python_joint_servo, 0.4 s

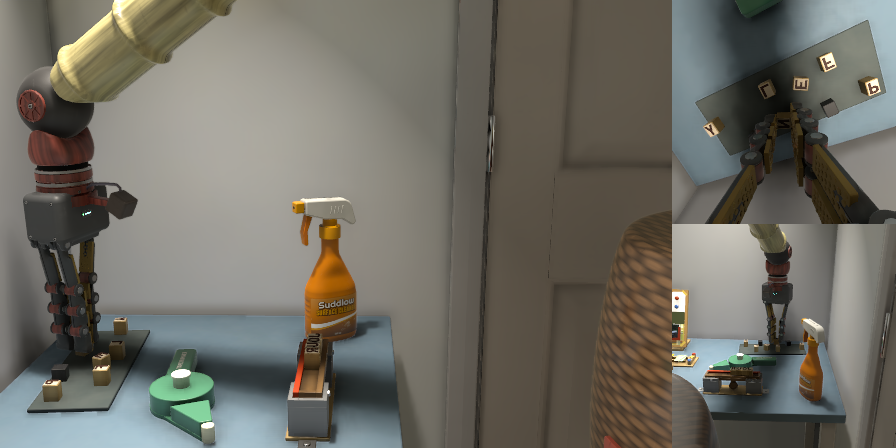R joints 30 50 40 32 0 58 0, 696 -387 43, -1 0 -100, 50 86 -1, 15. Torso joints 127. Base. Camera 542 492 381, -18 -95 -24, -98 19 -1
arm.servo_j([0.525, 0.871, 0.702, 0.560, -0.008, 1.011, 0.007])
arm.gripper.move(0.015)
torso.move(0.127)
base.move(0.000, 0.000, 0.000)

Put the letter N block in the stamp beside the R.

arm.servo_j([0.525, 0.685, 0.791, 0.641, 0.003, 1.027, 0.053])
arm.gripper.move(0.000)
